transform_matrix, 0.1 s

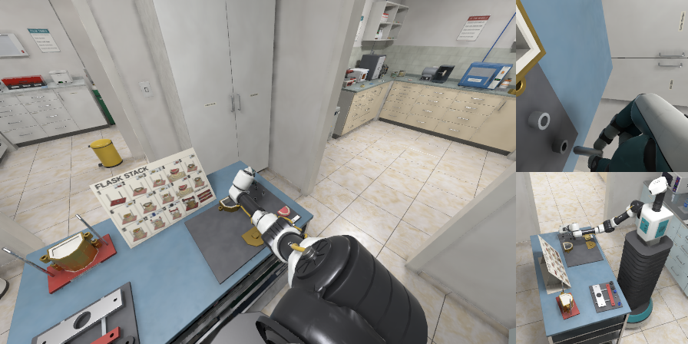R 517 -617 926, -19 -68 -71, 96 -27 0, 0, tips 15 38 124, 16 57 125, 6 44 63, -10 41 57, -21 41 52. Base. Head -51 38. Camera 47 -73 1558, 50 -61 -62, -77 -63 0
matrix: 0.194 0.962 -0.192 0.517 0.682 -0.273 -0.678 -0.617 -0.705 0.001 -0.709 0.926; gripper: 0.000; thumb: 0.015 0.038 0.124; index: 0.016 0.057 0.125; middle: 0.006 0.044 0.063; ring: -0.010 0.041 0.057; little: -0.021 0.041 0.052
base: 0.000 0.000 0.000
head: -0.883 0.663

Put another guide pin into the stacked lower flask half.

matrix: 0.218 0.950 -0.222 0.515 0.673 -0.311 -0.671 -0.586 -0.707 -0.003 -0.707 0.953; thumb: 0.016 0.048 0.120; index: 0.017 0.047 0.121; middle: 0.006 0.045 0.062; ring: -0.011 0.042 0.057; little: -0.021 0.042 0.051
